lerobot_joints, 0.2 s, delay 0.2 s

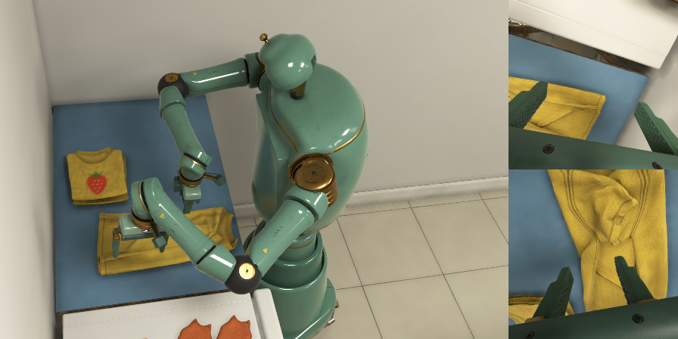R joints 91 1 -93 101 120 -120 140, 377 41 144, 9 -14 -99, -1 99 -14, 53. L joints 80 44 -56 99 125 -138 15, 531 264 240, 14 2 -99, 99 10 14, 110. Torso joints 319. Base. Camera 578 1247 1620, -22 -65 -73, -97 21 10
{"right_j1.pos": 91.4, "right_j2.pos": 1.1, "right_j3.pos": -92.9, "right_j4.pos": 100.8, "right_j5.pos": 120.3, "right_j6.pos": -119.9, "right_j7.pos": 139.8, "right_grip.pos": 48, "left_j1.pos": 80.0, "left_j2.pos": 44.2, "left_j3.pos": -55.9, "left_j4.pos": 98.7, "left_j5.pos": 125.5, "left_j6.pos": -138.5, "left_j7.pos": 14.6, "left_grip.pos": 100, "t1.pos": 318.9, "forward.pos": 0.0, "left.pos": 0.0, "turn_left.pos": 0.0}

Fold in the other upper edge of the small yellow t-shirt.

{"right_j1.pos": 90.3, "right_j2.pos": 14.2, "right_j3.pos": -88.8, "right_j4.pos": 105.4, "right_j5.pos": 117.0, "right_j6.pos": -118.9, "right_j7.pos": 133.4, "right_grip.pos": 60, "left_j1.pos": 79.8, "left_j2.pos": 44.1, "left_j3.pos": -55.9, "left_j4.pos": 98.7, "left_j5.pos": 125.2, "left_j6.pos": -138.4, "left_j7.pos": 14.5, "left_grip.pos": 100, "t1.pos": 320.0, "forward.pos": 0.0, "left.pos": 0.0, "turn_left.pos": 0.0}
